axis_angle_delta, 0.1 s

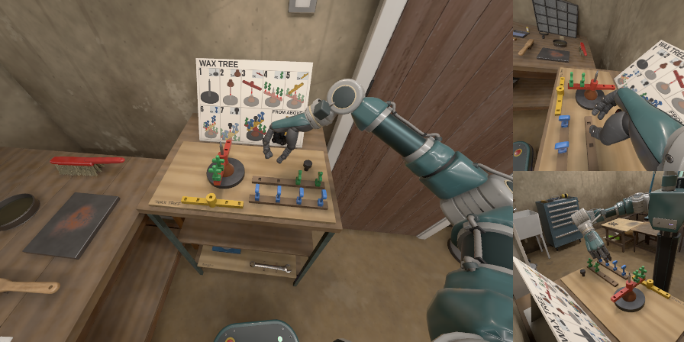R 512 -91 1000, -26 28 -92, 62 78 6, 18, tips 15 31 125, 24 64 125, 7 63 126, -10 40 66, -22 39 60. Camera 132 -10 1374, 66 -5 -75, -8 -100 0

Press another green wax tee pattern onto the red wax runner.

position: -0.2 -2.4 -0.8; rotation: -0.02 0.01 1.00 9.9; thumb: 0.0 0.0 0.0; middle: 0.0 0.0 0.0; ring: 0.0 0.0 -0.1; little: 0.0 0.0 0.0
